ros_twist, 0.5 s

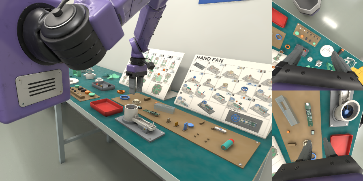R 504 -187 94, -1 0 -100, -96 27 1, 39. L 509 280 330, 0 0 -100, 0 100 0, 94. Base. Camera -196 -498 342, 87 38 -31, 42 -90 6

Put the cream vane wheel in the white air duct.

right_twist: {linear: {x: 0.103, y: 0.034, z: -0.076}, angular: {x: 0.00, y: 0.00, z: 0.09}}
right_gripper: {position: 0.039}
left_twist: {linear: {x: 0.000, y: 0.000, z: 0.000}, angular: {x: 0.00, y: 0.00, z: 0.00}}
left_gripper: {position: 0.094}
cmd_vel: {linear: {x: 0.000, y: 0.000}, angular: {z: 0.000}}
